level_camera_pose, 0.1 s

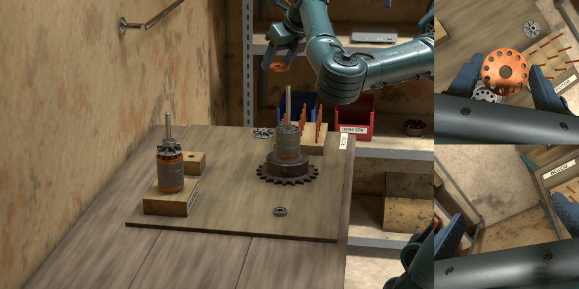R 472 385 1991, 0 100 0, -45 0 -89, 110. L 135 482 1717, -31 83 46, 83 0 56, 59. Base. Camera 1579, -1 38 93, 100 2 0
R618596748500600500455500411110 L534620679469583546583500556059 B500500500

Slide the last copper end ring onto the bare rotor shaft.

L537622668476583551591500542049
